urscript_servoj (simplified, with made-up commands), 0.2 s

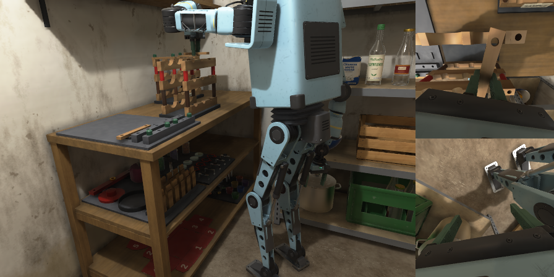R joints -10 17 -45 39 -162 8 -132, -26 -262 432, 6 13 -99, 31 94 14, 110. L joints 103 22 -81 79 93 -102 67, 510 111 1151, 0 0 -100, 17 -99 0, 23. Torso joints 517. Base. Camera -734 999 1172, 76 -57 -32, -61 -79 -4
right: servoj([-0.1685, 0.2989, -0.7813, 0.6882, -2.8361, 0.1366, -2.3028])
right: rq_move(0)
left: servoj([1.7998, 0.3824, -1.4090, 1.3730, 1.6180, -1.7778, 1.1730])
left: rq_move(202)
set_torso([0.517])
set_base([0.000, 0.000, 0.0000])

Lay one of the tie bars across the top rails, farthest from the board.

right: servoj([-0.1686, 0.2987, -0.7811, 0.6874, -2.8363, 0.1356, -2.3028])
left: servoj([1.8053, 0.2544, -1.4139, 1.2130, 1.5974, -1.7731, 1.2878])
left: rq_move(253)
set_base([0.000, 0.000, 0.0002])
